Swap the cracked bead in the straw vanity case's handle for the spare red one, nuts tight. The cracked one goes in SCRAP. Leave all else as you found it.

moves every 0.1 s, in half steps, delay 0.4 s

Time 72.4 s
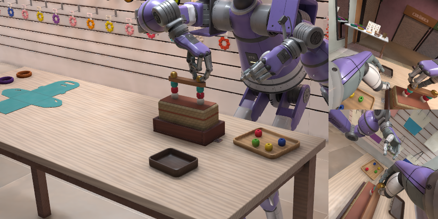C521 R522628659500600500580500441015t515532624i524561626m506562625r489543556e482599740 L555623641422557525530500595022t515479625i515427625m506456574r490460566e637657680

R500502500501524502500t500498500i500502500m500502500
R500502500501548502500t500498500i500502500m500503500
R501500502500574500500t500495500i499507500m500505500r501499503
R501500502500594500500r501499505e482452531
R501500502500600500500i500503500r500499505
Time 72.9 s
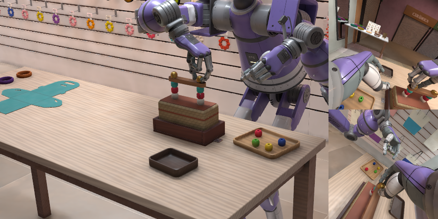C521 R522629659500600500578500438019t515530624i524563626m506563625r489543556e482599740 L556623641422557525530500595022t515479625i515427625m506456574r490460566e637657680

R503500501499602498500r500499505
R504498498499606498500r500499505e535442485
R502500499500610500500r500499504
R502500499500612500500
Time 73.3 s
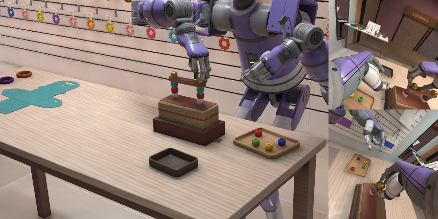C521 R522629660499600501523501403029t515525624i524570626m506569625r490542560e478590746 L555624641422557525530500595022t515479625i515427625m506456574r490460566e637657680

R502500499500612500500i500498499e581472447
R501500497500612500500t500506500i500493499m500494500e586496440
R502500499500610500500t500510500m500490500
R504502500502584499500t500505500m500495500
